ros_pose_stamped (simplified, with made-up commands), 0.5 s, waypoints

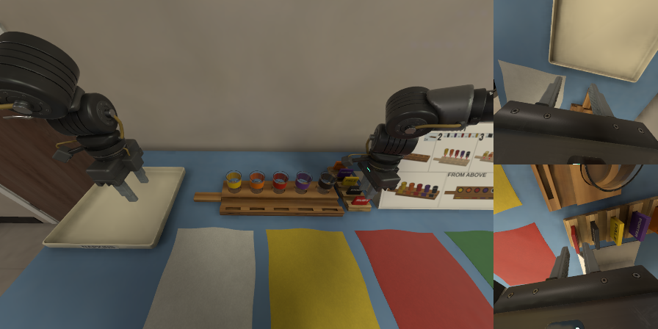R 470 -394 912, 0 -18 -98, 100 -1 0, 25. L 411 291 1001, 0 -1 -100, 100 -1 0, 51. Base. Head 0 43. Camera 133 0 1346, 73 0 -68, 0 -100 0
right_pose: {position: {x: 0.4696, y: -0.3940, z: 0.9125}, orientation: {x: 0.708, y: 0.700, z: -0.064, w: 0.062}}
right_gripper: {position: 0.0252}
left_pose: {position: {x: 0.4115, y: 0.2913, z: 1.0013}, orientation: {x: 0.710, y: 0.704, z: -0.002, w: 0.003}}
left_gripper: {position: 0.0511}
base: {forward: 0.0000, left: 0.0000, turn_left: 0.000}
head: {pan: 0.001, tilt: 0.750}

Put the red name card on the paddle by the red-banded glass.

right_pose: {position: {x: 0.4688, y: -0.4005, z: 0.8719}, orientation: {x: 0.708, y: 0.701, z: -0.061, w: 0.059}}
left_pose: {position: {x: 0.4116, y: 0.2913, z: 1.0012}, orientation: {x: 0.710, y: 0.704, z: -0.001, w: 0.003}}
head: {pan: -0.002, tilt: 0.750}
